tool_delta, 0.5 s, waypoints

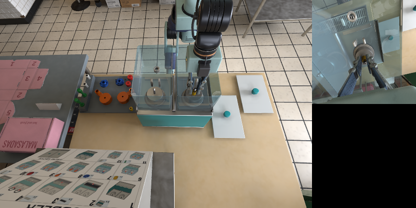R 113 517 294, -1 99 -12, 100 0 -5, 17. Base. Camera 780, -7 91 41, 100 7 0

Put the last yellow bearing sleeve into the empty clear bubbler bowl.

R500500501500500500512 B500500500
